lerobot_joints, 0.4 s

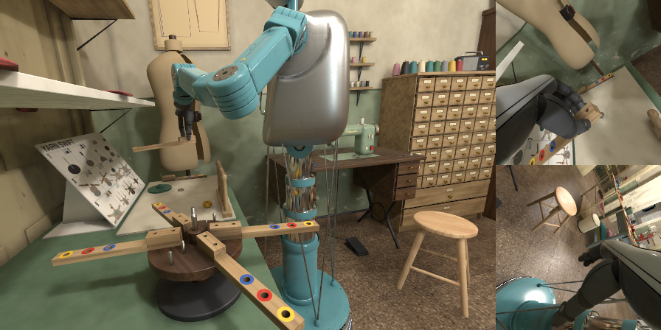R joints -41 30 -11 117 -141 97 12, 2 -254 0, 3 28 -96, -100 -4 -4, 96, tips 15 -12 123, 21 106 124, 4 106 125. L joints 25 52 -29 124 60 -70 -1, 396 200 243, 1 -1 -100, -68 74 -1, 17, tips 15 -33 123, 23 -64 125, 7 -64 125. Torso joints 459. Base. Camera -15 970 329, 23 -94 -24, -97 -23 -5
{"right_j1.pos": -41.3, "right_j2.pos": 29.6, "right_j3.pos": -11.3, "right_j4.pos": 116.7, "right_j5.pos": -141.4, "right_j6.pos": 96.5, "right_j7.pos": 12.4, "right_grip.pos": 100, "right_thumb_x.pos": 15.1, "right_thumb_y.pos": -12.0, "right_thumb_z.pos": 123.1, "right_index_x.pos": 21.2, "right_index_y.pos": 105.6, "right_index_z.pos": 124.3, "right_middle_x.pos": 4.0, "right_middle_y.pos": 106.3, "right_middle_z.pos": 125.3, "left_j1.pos": 24.5, "left_j2.pos": 51.8, "left_j3.pos": -29.3, "left_j4.pos": 124.5, "left_j5.pos": 59.8, "left_j6.pos": -70.0, "left_j7.pos": -0.7, "left_grip.pos": 17, "left_thumb_x.pos": 15.3, "left_thumb_y.pos": -32.5, "left_thumb_z.pos": 123.5, "left_index_x.pos": 23.5, "left_index_y.pos": -63.9, "left_index_z.pos": 125.1, "left_middle_x.pos": 6.6, "left_middle_y.pos": -64.4, "left_middle_z.pos": 124.6, "t1.pos": 458.9, "forward.pos": 0.0, "left.pos": 0.0, "turn_left.pos": 0.0}

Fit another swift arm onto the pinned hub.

{"right_j1.pos": -41.2, "right_j2.pos": 29.6, "right_j3.pos": -11.4, "right_j4.pos": 116.7, "right_j5.pos": -141.4, "right_j6.pos": 96.5, "right_j7.pos": 12.4, "right_grip.pos": 100, "right_thumb_x.pos": 15.0, "right_thumb_y.pos": -12.0, "right_thumb_z.pos": 123.1, "right_index_x.pos": 21.2, "right_index_y.pos": 105.6, "right_index_z.pos": 124.3, "right_middle_x.pos": 4.0, "right_middle_y.pos": 106.3, "right_middle_z.pos": 125.3, "left_j1.pos": 4.0, "left_j2.pos": 73.1, "left_j3.pos": -13.5, "left_j4.pos": 124.9, "left_j5.pos": 71.7, "left_j6.pos": -53.1, "left_j7.pos": -3.2, "left_grip.pos": 2, "left_thumb_x.pos": 17.3, "left_thumb_y.pos": -51.3, "left_thumb_z.pos": 117.1, "left_index_x.pos": 22.5, "left_index_y.pos": -53.4, "left_index_z.pos": 121.8, "left_middle_x.pos": 5.6, "left_middle_y.pos": -56.6, "left_middle_z.pos": 120.7, "t1.pos": 458.9, "forward.pos": 0.2, "left.pos": -0.1, "turn_left.pos": 0.0}
